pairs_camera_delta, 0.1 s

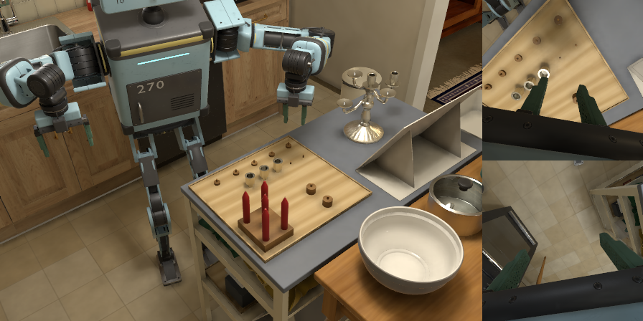R -483 -40 1330, 4 78 63, 93 -26 26, 110. L 175 -133 1549, 4 78 63, 96 13 -23, 46. Base. Camera 1077, -4 -78 -63

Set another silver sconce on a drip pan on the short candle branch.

R: position x=+0 y=+0 z=+0 | L: position x=-34 y=+32 z=-1 rotation rx=+0.0 ry=-0.6 rz=-0.4 | base forward=+0 left=+0 turn_left=+0.0
